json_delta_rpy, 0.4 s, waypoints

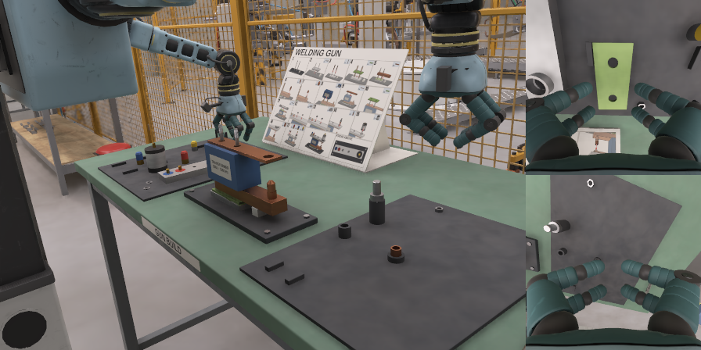R 460 -384 165, 0 0 -100, 32 -95 0, 18, tips 19 -17 109, 19 17 109, -19 17 109, -19 -17 109. L 540 360 29, 0 0 -100, -2 100 0, 49, tips 18 33 116, 19 -33 117, -19 -33 116, -19 33 116. Base. Camera -129 -778 381, 52 79 -33, 81 -58 -9

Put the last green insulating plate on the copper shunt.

{"right": {"position": {"x": 0.1, "y": 0.9, "z": -0.3}, "thumb": {"thumb_x": 0.0, "thumb_y": -0.2, "thumb_z": 0.1}, "index": {"index_x": 0.0, "index_y": 0.2, "index_z": 0.3}, "middle": {"middle_x": 0.0, "middle_y": -0.1, "middle_z": 0.3}, "ring": {"ring_x": 0.0, "ring_y": -0.3, "ring_z": 0.3}}, "left": {"position": {"x": -0.8, "y": -1.5, "z": -29.6}, "thumb": {"thumb_x": 0.0, "thumb_y": 0.3, "thumb_z": 0.4}, "index": {"index_x": 0.0, "index_y": -0.1, "index_z": -0.1}, "middle": {"middle_x": 0.0, "middle_y": -0.3, "middle_z": 0.1}, "ring": {"ring_x": 0.0, "ring_y": 0.2, "ring_z": 0.1}}, "base": {"forward": 0.1, "left": -0.1, "turn_left": 0.0}}
